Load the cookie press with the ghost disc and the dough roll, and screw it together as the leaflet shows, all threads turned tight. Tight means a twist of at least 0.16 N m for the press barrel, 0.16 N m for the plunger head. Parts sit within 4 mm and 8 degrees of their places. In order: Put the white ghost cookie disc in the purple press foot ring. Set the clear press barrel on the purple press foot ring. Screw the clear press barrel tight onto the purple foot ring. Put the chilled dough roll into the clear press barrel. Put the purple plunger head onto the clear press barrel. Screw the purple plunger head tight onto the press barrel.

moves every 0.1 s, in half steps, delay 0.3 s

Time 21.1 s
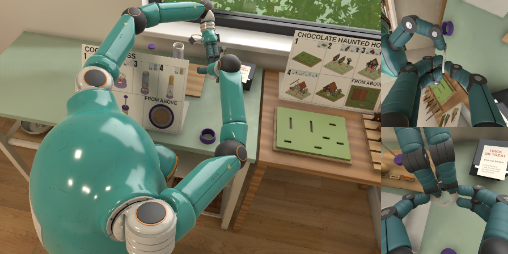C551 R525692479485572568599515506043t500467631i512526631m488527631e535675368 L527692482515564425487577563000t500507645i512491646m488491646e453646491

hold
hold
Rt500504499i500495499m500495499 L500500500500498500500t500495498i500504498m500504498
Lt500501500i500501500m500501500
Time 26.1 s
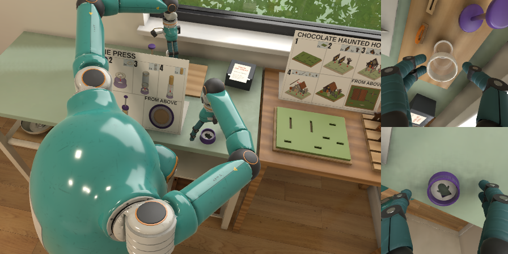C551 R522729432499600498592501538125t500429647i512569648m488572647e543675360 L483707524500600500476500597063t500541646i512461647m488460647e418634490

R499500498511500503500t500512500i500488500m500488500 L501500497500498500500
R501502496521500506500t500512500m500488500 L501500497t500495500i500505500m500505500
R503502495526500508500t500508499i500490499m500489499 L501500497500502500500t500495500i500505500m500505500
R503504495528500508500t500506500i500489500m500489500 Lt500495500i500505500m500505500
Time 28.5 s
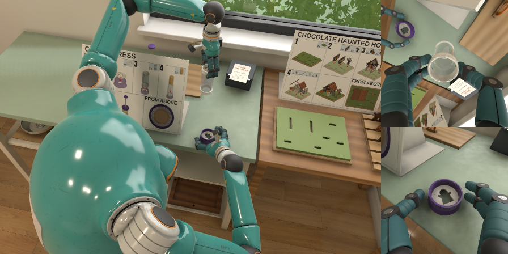C551 R523730430470541586591486538072t500455645i512544646m488544646e545711305 L523685468500600501469499595041t500529645i512471646m488471646e449626487

L499530420499498498500e535498486
R500502500 L495530436
L495520449500498500500
L497512465
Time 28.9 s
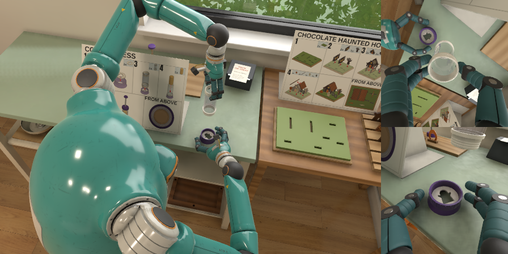C551 R523730430468531590591484538072t500455645i512544646m488544646e543712302 L525691446500600500467500594041t500529645i512471646m488471646e459625484

hold
L501502497
L500500500497500499500
L500500500
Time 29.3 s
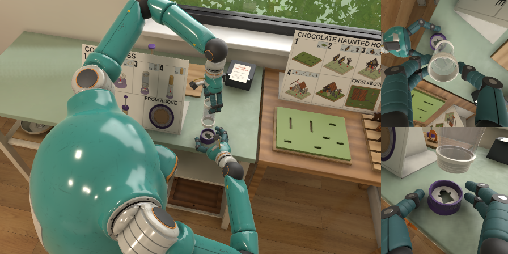C551 R523730430468531590591485538072t500455645i512544646m488544646e544713302 L524695437500600501466499594041t500529645i512471646m488471646e465625481

hold
R500496500
R504492499
R506490498
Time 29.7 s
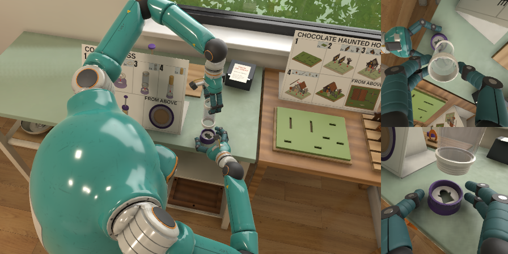C551 R523730430468531590591485538072t500455645i512544646m488544646e544713302 L524695437500600499466501594041t500529645i512471646m488471646e465625482

hold
hold
hold
Rt500519500i500510500m500485500
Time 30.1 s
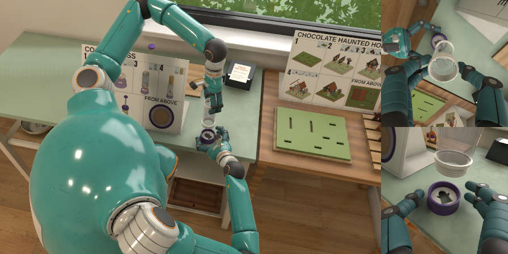C551 R523729430468531590591485538072t500455645i512544646m488544646e544712302 L524695437500600499466501594041t500529645i512471646m488471646e464625482

Rt500517501m500487501
Rt500519500i500509500m500484499
Rt500519498m500483497
Rt500521496m500482496
Rm500481496
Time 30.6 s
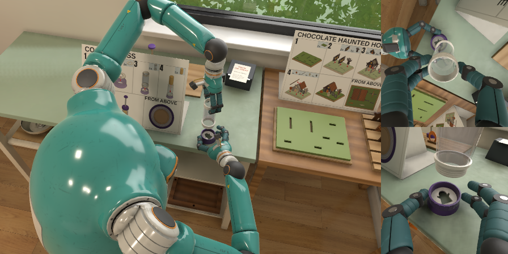C551 R523729430468531590591485538060t500466646i512550647m488536647e544712302 L524695437500600499466501594041t500529645i512471646m488471646e464625482

Rt500517496m500479496
Rm500477496
hold
hold
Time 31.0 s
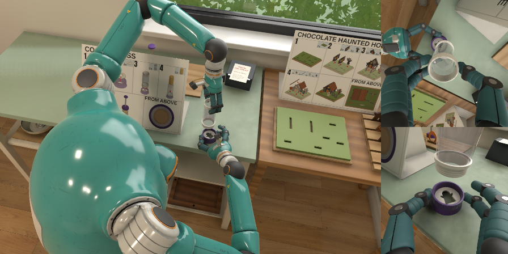C551 R523729430468531590591485538058t500472647i512554646m488539647e544712302 L524695437500600499466501594041t500529645i512471646m488471646e464625482

L504510492501490502500
L507520483501478502500
L510526480500474500500
L508526480500474500500
L506524487500478500500
L503522495500484500500
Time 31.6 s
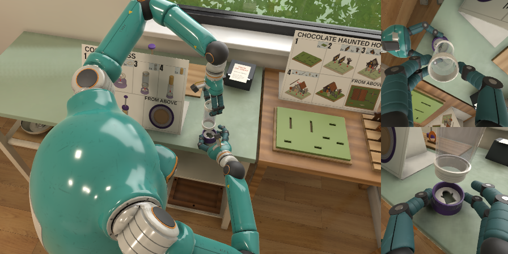C551 R523729430468531590591485538058t500472647i512554646m488539647e544712302 L525697435500600500459500591041t500529645i512471646m488471646e467625481

L501518497499492498500
L500514500
L498510501
L500508500
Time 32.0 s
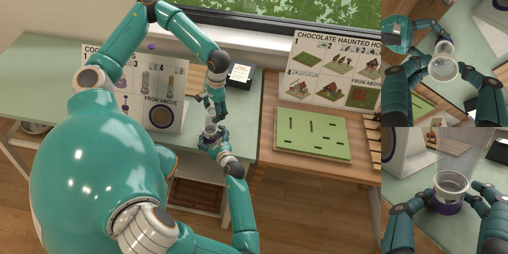C551 R523729430468531590591485538058t500472647i512554646m488539647e544712302 L526702432500600500445500583041t500529645i512471646m488471646e470627480

hold
hold
hold
L500504500501514502500
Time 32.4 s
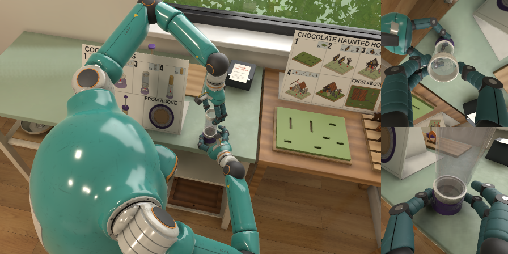C551 R523729430468531590591485538058t500472647i512554646m488539647e544712302 L526704432501600500444501583041t500529645i512471646m488471646e470628480

L500504500500534500500
L500504500500566500500
L501504502502594499500
L500504500502608499500e503508501
L500504500502610499500
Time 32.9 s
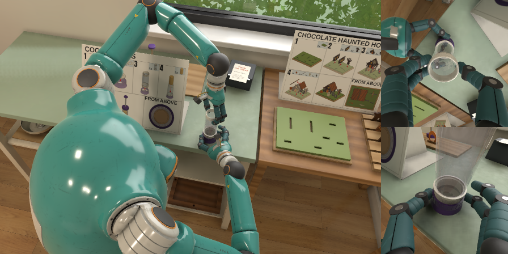C551 R523729430468531590591485538058t500472647i512554646m488540647e544712302 L526704432500600500453500588041t500529645i512471646m488471646e471629480

L500502500502608499500
L500502500502608499500
L501502502502610499500e501510502
L501502502502610499500
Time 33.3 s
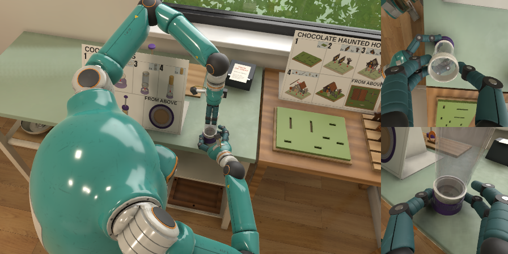C551 R523729430468531590591485538058t500472647i512554646m488540647e544712302 L526704432500600500525500597041t500529645i512471646m488471646e471631481

L500502500502610499500
L500502500502608499500e503508501
L501502502502608499500
L501502502501608497500
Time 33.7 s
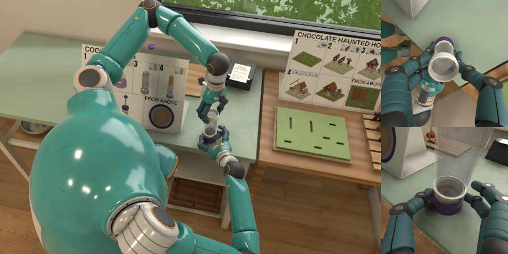C551 R523729430468531590591484538058t500472647i512554646m488539647e544712302 L526704432500600499587500550041t500529645i512471646m488471646e471633481

L500502500501608497500
L500502500501608497500e499506503
R500500500 L500504500501608497500
L501504502502606499500
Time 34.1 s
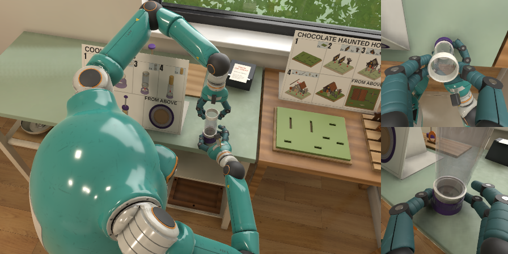C551 R523729430468531590591484538058t500472647i512554646m488540647e544712302 L526705432500600499596500473041t500529645i512471646m488471646e471635482

L501502502500606500500
L501502502500608500500e499506503
L501504502499608498500
L501504502501608497500
